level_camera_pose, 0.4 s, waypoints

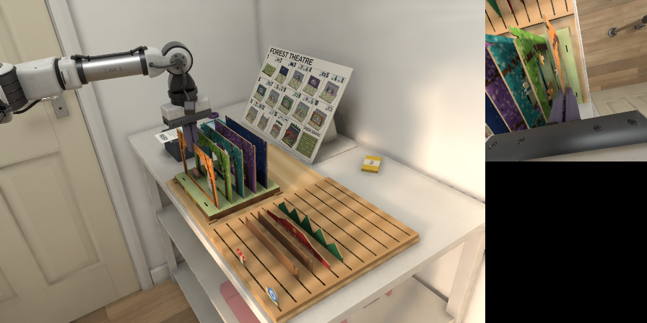R -165 427 832, 1 100 -1, -86 0 -50, 2. Base. Camera 591, -5 50 86, 100 9 0
R459607458501600499414500450002 B500500500

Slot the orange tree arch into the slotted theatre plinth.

R459607458499600498414498450000
